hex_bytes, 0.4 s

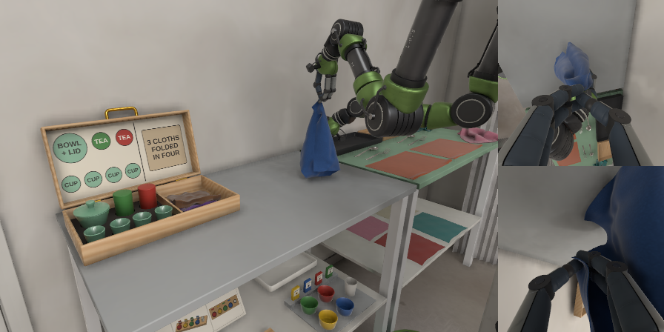R 239 340 1187, -66 72 -22, 29 -2 -96, 0, tips 0 -5 145, 12 2 147, -12 4 147. L 258 136 1139, -3 98 21, -44 -20 87, 0, tips 0 1 144, 12 -5 147, -12 -2 146. Base. Camera 1290, 0 32 95, 100 1 0

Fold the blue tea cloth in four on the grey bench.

83B75770582A93477AFFF8008008008008008008008008008F288882481B837795FF7800800800800800800800800800800800800
